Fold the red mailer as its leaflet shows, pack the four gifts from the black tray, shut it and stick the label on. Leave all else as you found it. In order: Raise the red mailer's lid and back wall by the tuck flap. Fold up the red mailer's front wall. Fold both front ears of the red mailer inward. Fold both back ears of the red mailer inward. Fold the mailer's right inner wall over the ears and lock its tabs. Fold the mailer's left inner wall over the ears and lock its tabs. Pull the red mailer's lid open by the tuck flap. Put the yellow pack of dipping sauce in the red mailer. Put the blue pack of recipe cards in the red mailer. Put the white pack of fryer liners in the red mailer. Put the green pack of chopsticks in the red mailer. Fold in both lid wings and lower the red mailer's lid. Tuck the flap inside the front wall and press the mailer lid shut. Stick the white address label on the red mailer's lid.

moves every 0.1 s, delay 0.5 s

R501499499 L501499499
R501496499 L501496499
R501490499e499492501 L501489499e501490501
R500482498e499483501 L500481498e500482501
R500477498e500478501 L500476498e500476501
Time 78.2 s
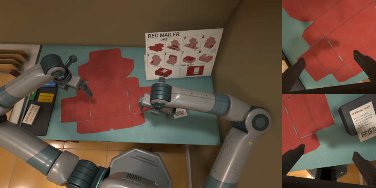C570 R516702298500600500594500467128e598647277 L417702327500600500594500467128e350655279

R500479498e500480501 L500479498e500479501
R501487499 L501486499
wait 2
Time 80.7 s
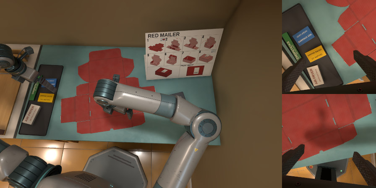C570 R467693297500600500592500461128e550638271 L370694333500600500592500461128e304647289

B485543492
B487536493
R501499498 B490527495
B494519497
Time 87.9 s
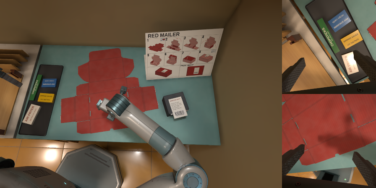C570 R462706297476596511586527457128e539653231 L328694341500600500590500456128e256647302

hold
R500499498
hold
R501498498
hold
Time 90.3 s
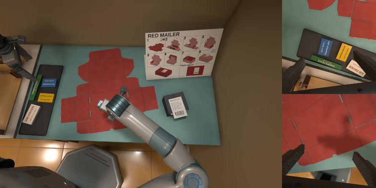C570 R463706297477597511587526458128e539652230 L360686353500600500541500409128e283630318

L500498497
hold
hold
hold
R489506512501493504500 L518505515500502500500e521495511
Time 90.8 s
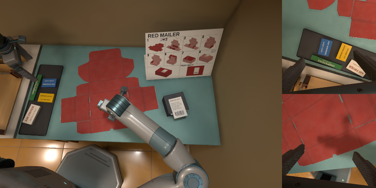C570 R463706297477597511587526458128e539652230 L360686353500600500541500409128e282630318

R479513526503485508469 L536512531499505500492e542493522
R471519537503479511500 L550517544499507500500e558495530
R471521539504478512460 L554520548499507500489e562501531
R469520538504477512469 L554518547500507499500e564505529
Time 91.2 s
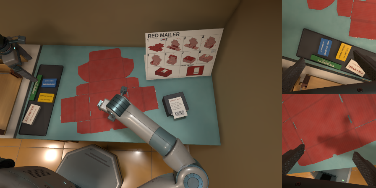C570 R463706297477597511587526458128e539652230 L360686352500600500541500409128e282630318

R468520536505478511460 L553518546500507499492e566509527
R468525536505478511468 L553517546500507499500e569513525
R471534535504479511463 L553518547500507499493e572518523
R480547525503485508500 L554518547500507499500e576522520
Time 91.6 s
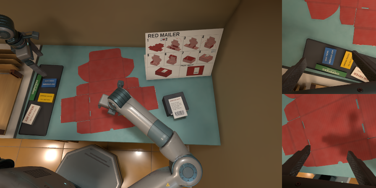C570 R455712308464593508590537478084e536661240 L374691365499600498534498406113e299628326

R488554514502491505494 L553519546500507499492e580527516
R496548504 L549519542500506499500e580532512
R499537500 L544520538501506499493e580535507
R500523498 L535526533501505499500e574538503
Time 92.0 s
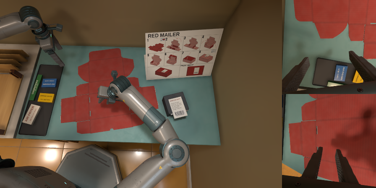C570 R445719319452588501588548501020e530669250 L390697379500600497527497404098e316630333

R500512496 L527533528501504499500
R500509494 L518541523501503500497
R500508492 L510548518
L504550514
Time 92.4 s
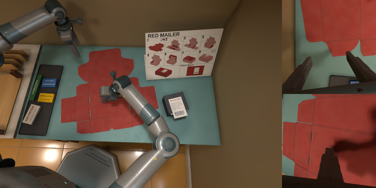C570 R441737325447585497584553512000e525683257 L408704395500600495519495402083e343638339

R500508492 L499550510
L498542507
L498526503
hold
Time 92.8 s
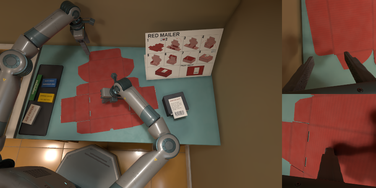C570 R441739325446584499584553513000e525686256 L418716405501600494515494401080e366651339

hold
hold
hold
R499508495
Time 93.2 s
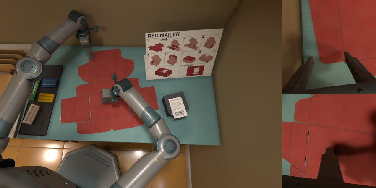C570 R441739324446584499584553513000e526686255 L418734410500600495514495401080e374667339

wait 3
R499511498 L500509493
R499514500 L501518490
R499515501 L501519490
L500514493
L501507492e495497502
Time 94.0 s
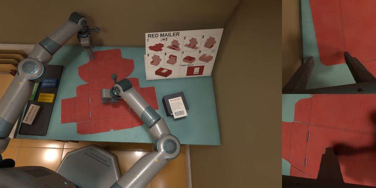C570 R441739324446584499584553513000e526686255 L418734410500600495514495401080e374667339

L501503490
hold
L501501492
L501500493502500500500
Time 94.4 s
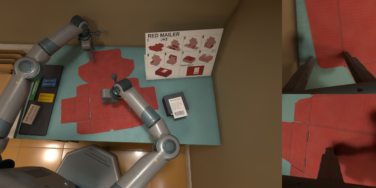C570 R441739324446584498583554512000e525686255 L419739407500600496514496401080e369667341

L501498493507500501500
L501497493514500503500
L501496493519500504500
L501496492522501504500
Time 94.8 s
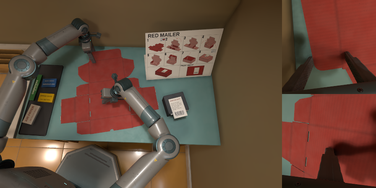C570 R441739324446584497583554512000e525686256 L419740406500600497514497401083e365664342

L502491489515501502500e481480498
L502483485504501501500e488490499
L504477477497501500500e492490498
L505472469
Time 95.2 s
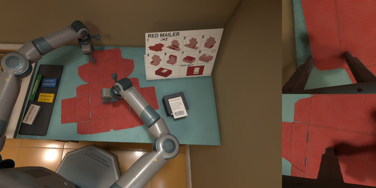C570 R441739324446584497583554512000e525686256 L419738406498599510515510402083e356656343

L504483477495501499500
L501500497491501499500
L498518518487500498500
L497528527484500498500
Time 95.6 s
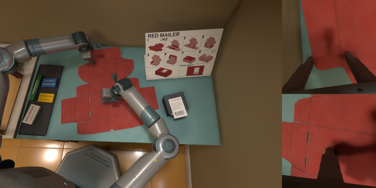C570 R441739324446584497583554512000e525686256 L419735404496596528514529405084e351650342

L497529524484500498500
L499521514487500498500
L499512507490500498500
L499507503493500499500
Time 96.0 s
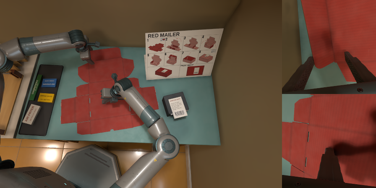C570 R441739324446584497583554512000e525687256 L420727398497597525514525404082e349646341

L499506502493500499500
L499506503493500499500
L500506503493500499500
L500506500494500499500
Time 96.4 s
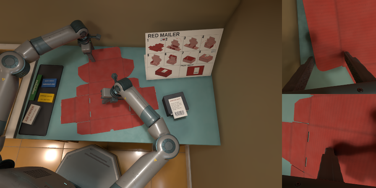C570 R441739324446584497583554512000e525686256 L419736406499600507514507401080e359660343

L501505497497500500500
L499503493500500500500
L499503490502500501500
L499501488502500500500
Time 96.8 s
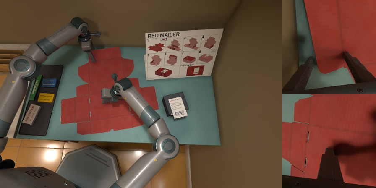C570 R441739324446584497583554512000e525686256 L419738408501600496514496401080e371669340

L500491488
L501481488e487481502
L501475487
L501476484
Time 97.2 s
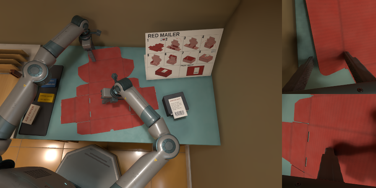C570 R441739324446584497583554512000e525686256 L419739407501600493514493401081e371669341

L502477481
L502480480
L503489477
L503499475
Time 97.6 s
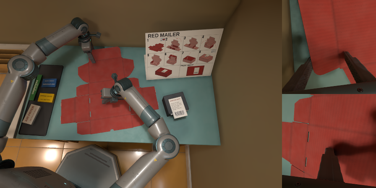C570 R441739324446584497583554512000e525686256 L419737404501600495514495401080e364664342

L503509474
L503514476e489499501
L501513489500500500500
L499509502501500501472
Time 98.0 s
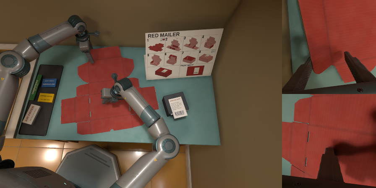C570 R441739324446584497583554512000e525686256 L420728397501600496514495401081e357655342

L498505513502500501500
L497504516502500500460
L498505516502501500460
L498505515502501500460
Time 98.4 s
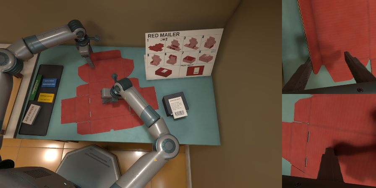C570 R441739324446584497583554512000e525686256 L421729390501600496514496401081e352654343

L499504509501500501484
hold
L500505498
hold
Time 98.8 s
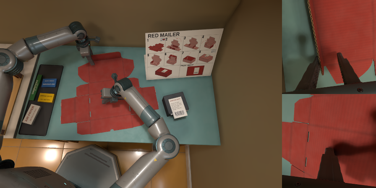C570 R441739324446584497583554512000e525686256 L420731394500600499515499401028e354655343

L500505498498501500500
hold
hold
R499511499 L500492498
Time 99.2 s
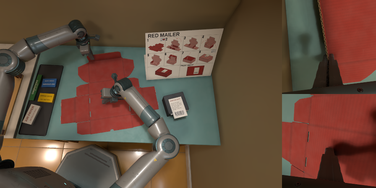C570 R441739324446584497583554512000e525686256 L420731397500600501515501401002e355655343

R500508498 L499478498498500500500
R500508497 L500457497e506478493
R500508497501500499500 L500440492
L500422477
R500508498501501498500 L501412464e489450485
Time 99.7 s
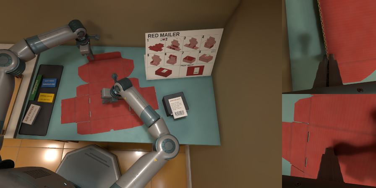C570 R441739324446584497583554512000e525686256 L420731397500600501514501401002e355655343

R500508502503507497500 L510422465501505500500e501457484
R501508506506514496500 L523440474500510500500
R503508513511524494500 L542453483501517500500
R504508516514531492500 L556455483501523500500
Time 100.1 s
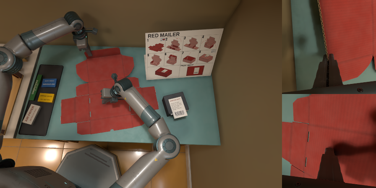C570 R441739324446584498583554512000e526686255 L420716396500600498514498401002e355649341

R505507517516535490500 L558457476502526500500
R504507516517535489500 L550461468501526500500e553489474
R501507514517531489500 L531466457501523499500e519479482
R499507512516526488500 L512470446500519499500e488473490
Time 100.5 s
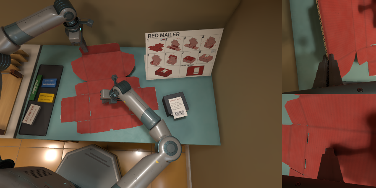C570 R442739326450586511586550504000e528685252 L427689384500600498506498400002e359633335

R496507509513518490500 L493478440500512499500e461472498
R495508508511512491500 L480487438e451476502
R495508506509507492500 L473494440e449481502
R497508506508505492500 L475500447501501498500e454485501
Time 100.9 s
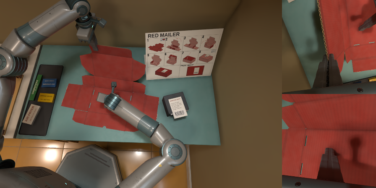C570 R445738333474585546589540478000e530679251 L444676374499600500475499403002e376629327

R498508507507504492500 L480503457504501497500e461488499
L487503472504501498500e474493499
R500508504502502497500 Le489499501
L497499495
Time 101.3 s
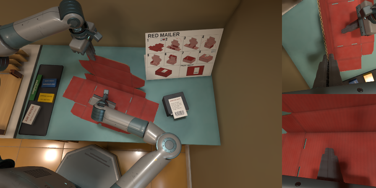C570 R444738335494578563588534468000e525680257 L440671353500600502466501406002e360619327

hold
hold
R500508499507501495500 L493504480506500498500e486492495
R500508497514503490500 L487510460512499496500e474482489
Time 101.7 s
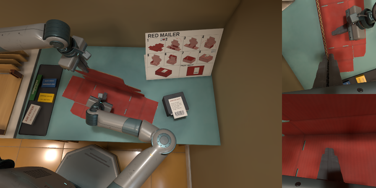C570 R444738337501573569590530467000e522682260 L434672342502600507466508406002e349615326

R499508496517504488500 L481519442518499494500e469476484
R498508496514504489500 L478526435518499494500e477476482
R499508497510504491500 L478533434517500495500e490476480
R500509498505503494500 L479540437515500495500e506478480
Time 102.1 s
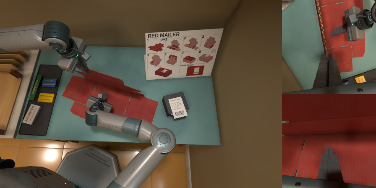C570 R444738337502571570590529468000e521682261 L434673341503600508467509406002e348615326

L484533454510501497500e512485486
R502509498497500500500 L496504490500501501500e501499499
R502509499492499504500 L509474528490500504500e492513511
R502510500486497509500 L518456557485500505500e492521519
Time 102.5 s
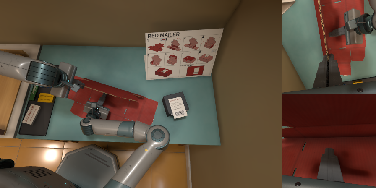C570 R443737336513555582592524469000e517687264 L428680323510595530470532410002e340608321

R502510501482495514500 L523454571485500505500e505521519
R502511500479493518500 L525462578489500503500e518521518
R503511499478492520500 L527472579491501502500e529522516
R502511498477490522500 L527481578493501502500e538523514
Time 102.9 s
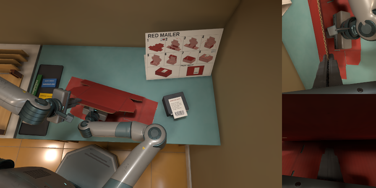C570 R443737336516551585593522469000e514689266 L424687311513591540471542414002e341601315

R502511498475488524500e524495472 L526492574495501501500e543526513
R501511498474486525500e519514476 L525501571497500501500e546528511
R501511499474484526500e509537484 L521506561498500500500e543526508
R500510499476482526500e498554493 L517507548499500500500e538523505
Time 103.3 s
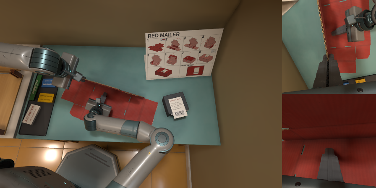C570 R444738337499570572590533470000e523683258 L433672339506598521469522408002e344610323

R499509499481483523500e492548501 L500508536500500500528e517516506
R498508499489489514500e491531504 L470505529e482508509
L447507514500500499540e451502512
L444516487498500499522e438502512
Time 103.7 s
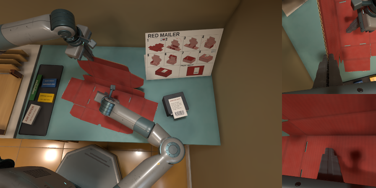C570 R444738337471581550583547472000e530681251 L441672361504599514468515406002e355617326

R498508499499500498500 L458527460495500499500e444503509
L475534441494500500500
L485536433493500500492
L488537429493500500500e476507504
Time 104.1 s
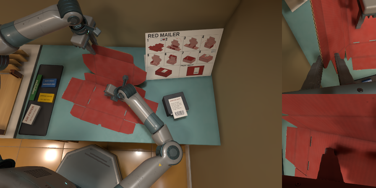C570 R444739337442578525574563475000e529696249 L436675374504599513468513406046e357622330

L490537428493500500492e483506503
L494538427493501500500e490506503
L499538428494501499492e499506503
L504539429e508505503
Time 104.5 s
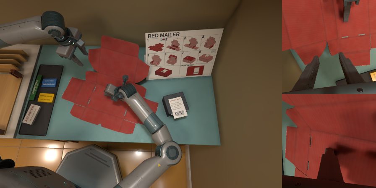C570 R444739337443578525574562475000e529696249 L425683361505600508468510406052e341623332

L509539430497500498492e518503502
L512540431498500498500
L514540432499500498492
L514540434500500498500
